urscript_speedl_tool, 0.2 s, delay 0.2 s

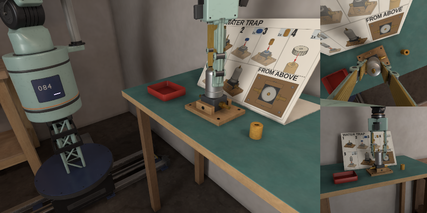R 154 205 619, 0 100 0, 1 0 -100, 53. Camera 330, -4 43 90, 100 9 0

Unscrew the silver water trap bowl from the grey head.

speedl(in_tool([0.000, 0.000, 0.000, 0.01, -0.03, -1.54]), a=5)
rq_move(192)
